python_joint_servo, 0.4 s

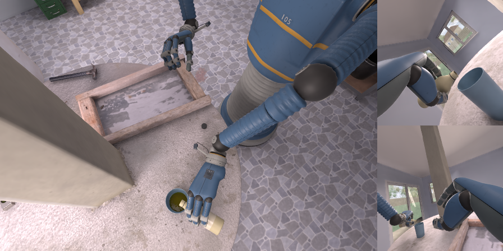R joints 100 47 24 116 -74 70 18, 624 -162 322, 42 84 -35, 75 -10 65, 56, tips 27 32 198, 37 114 200, 7 115 200, -22 115 194. L joints 94 9 17 67 34 67 -42, 945 444 181, 47 53 -71, -68 -29 -67, 57, tips 28 -31 198, 37 -114 200, 7 -115 199, -22 -111 193. Torso joints 401. Camera 975 443 1100, -22 -35 -91, -83 55 -1
right.servo_j([1.747, 0.828, 0.411, 2.029, -1.292, 1.230, 0.321])
right.gripper.move(0.056)
right.move_thumb(0.027, 0.032, 0.198)
right.move_index(0.037, 0.114, 0.200)
right.move_middle(0.007, 0.115, 0.200)
right.move_ring(-0.022, 0.115, 0.194)
left.servo_j([1.634, 0.157, 0.288, 1.164, 0.591, 1.166, -0.738])
left.gripper.move(0.057)
left.move_thumb(0.028, -0.031, 0.198)
left.move_index(0.037, -0.114, 0.200)
left.move_middle(0.007, -0.115, 0.199)
left.move_ring(-0.022, -0.111, 0.193)
torso.move(0.401)

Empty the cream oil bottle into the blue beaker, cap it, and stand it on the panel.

right.servo_j([1.861, 0.680, 0.353, 2.000, -1.265, 1.013, 0.234])
right.gripper.move(0.044)
right.move_thumb(0.027, 0.040, 0.197)
right.move_index(0.037, 0.110, 0.199)
right.move_middle(0.007, 0.112, 0.199)
right.move_ring(-0.022, 0.114, 0.194)
left.servo_j([1.681, 0.266, 0.320, 1.294, 0.402, 1.111, -0.433])
left.gripper.move(0.043)
left.move_thumb(0.029, -0.062, 0.191)
left.move_index(0.037, -0.096, 0.196)
left.move_middle(0.007, -0.106, 0.197)
left.move_ring(-0.022, -0.109, 0.193)
